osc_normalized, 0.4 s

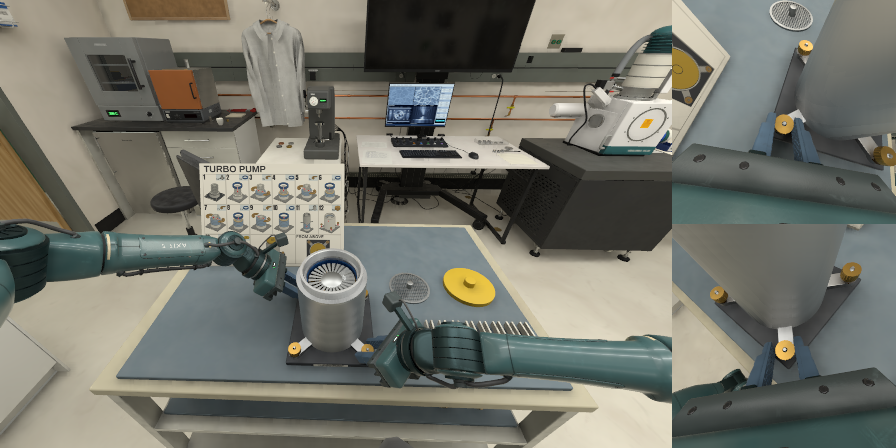R 403 11 51, 32 57 -76, 87 -49 0, 27. L 523 186 51, 20 -68 -71, -96 -27 0, 24. Base. Head 11 34. Camera 115 18 551, 81 16 -57, 20 -98 0

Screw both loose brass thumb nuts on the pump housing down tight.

[0.002, 0.003, 0.002, 0.000, 0.000, 0.000, 0.99, -0.005, 0.004, 0.000, 0.001, 0.003, -0.010, 0.99, 0.000, 0.000, 0.000, 0.000, 0.000]
